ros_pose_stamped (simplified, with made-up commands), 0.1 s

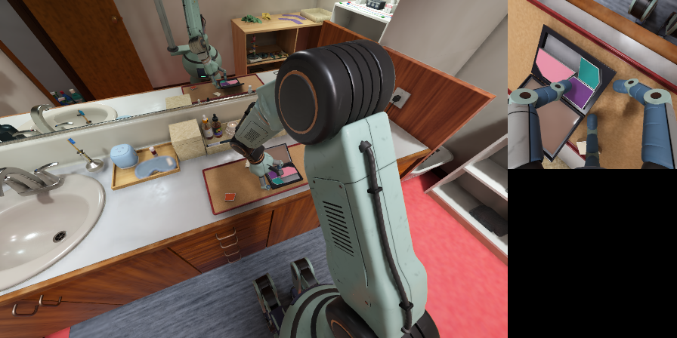R 438 -35 28, -1 -38 -93, 2 93 -38, 69, tips 0 -43 145, 37 21 145, -37 21 145. Base. Camera 53 183 638, 58 -22 -79, -36 -93 0
pose: {position: {x: 0.4382, y: -0.0350, z: 0.0281}, orientation: {x: -0.011, y: -0.981, z: 0.191, w: 0.004}}
gripper: {position: 0.0692}
thumb: {thumb_x: 0.0000, thumb_y: -0.0428, thumb_z: 0.1447}
index: {index_x: 0.0367, index_y: 0.0213, index_z: 0.1447}
middle: {middle_x: -0.0370, middle_y: 0.0210, middle_z: 0.1448}
base: {forward: 0.0000, left: 0.0000, turn_left: 0.000}

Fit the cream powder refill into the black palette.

pose: {position: {x: 0.4397, y: -0.0323, z: 0.0400}, orientation: {x: -0.007, y: -0.982, z: 0.189, w: 0.004}}
gripper: {position: 0.0503}
thumb: {thumb_x: 0.0000, thumb_y: -0.0343, thumb_z: 0.1372}
index: {index_x: 0.0268, index_y: 0.0153, index_z: 0.1327}
middle: {middle_x: -0.0271, middle_y: 0.0150, middle_z: 0.1328}
base: {forward: 0.0001, left: 0.0000, turn_left: 0.000}
